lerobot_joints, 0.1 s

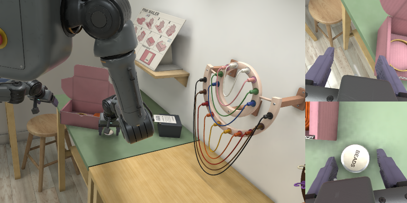R joints 6 19 -27 83 -25 -54 37, 483 -161 21, 37 12 -92, 30 -95 0, 72. L joints 1 21 -39 96 23 -49 26, 516 167 106, 71 4 -71, 5 -100 0, 76. Torso joints 553. Base. Camera -587 -429 722, 91 6 -42, 13 -98 13
{"right_j1.pos": 6.0, "right_j2.pos": 18.7, "right_j3.pos": -27.5, "right_j4.pos": 82.8, "right_j5.pos": -24.6, "right_j6.pos": -53.8, "right_j7.pos": 36.7, "right_grip.pos": 77, "left_j1.pos": 1.1, "left_j2.pos": 20.8, "left_j3.pos": -38.8, "left_j4.pos": 96.0, "left_j5.pos": 23.5, "left_j6.pos": -48.9, "left_j7.pos": 25.6, "left_grip.pos": 81, "t1.pos": 552.9, "forward.pos": 0.0, "left.pos": 0.0, "turn_left.pos": 0.0}

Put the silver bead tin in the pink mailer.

{"right_j1.pos": 6.1, "right_j2.pos": 18.6, "right_j3.pos": -27.6, "right_j4.pos": 82.8, "right_j5.pos": -24.5, "right_j6.pos": -53.9, "right_j7.pos": 36.7, "right_grip.pos": 74, "left_j1.pos": 1.2, "left_j2.pos": 20.8, "left_j3.pos": -38.8, "left_j4.pos": 96.0, "left_j5.pos": 23.5, "left_j6.pos": -48.9, "left_j7.pos": 25.6, "left_grip.pos": 81, "t1.pos": 552.9, "forward.pos": 0.1, "left.pos": -0.2, "turn_left.pos": 0.0}
